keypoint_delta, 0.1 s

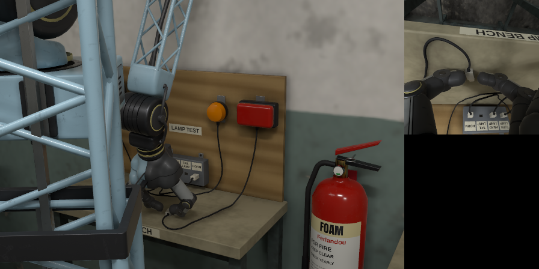R -94 488 1099, 12 93 35, -90 -5 44, 18, tips 0 -22 158, 30 124 157, 0 20 160, -30 125 157. Camera 501, -1 27 96, 100 2 0

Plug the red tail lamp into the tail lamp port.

R501504495500501501491499504t500500500i500500500m500500500r500500500
